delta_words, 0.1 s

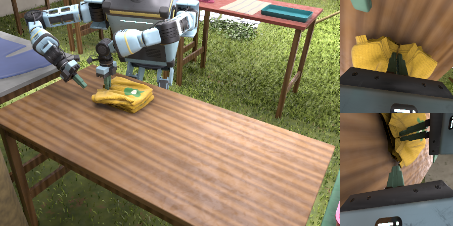R -401 802 1478, 72 61 -33, 55 -79 -26, 0. L -289 819 1503, -1 100 -1, 42 1 91, 4. Base. Camera 881, 1 54 84, 100 -3 0

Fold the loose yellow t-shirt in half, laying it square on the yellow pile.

R right 0 L right 1 up 5 tipaway 0 close 4 B500500500
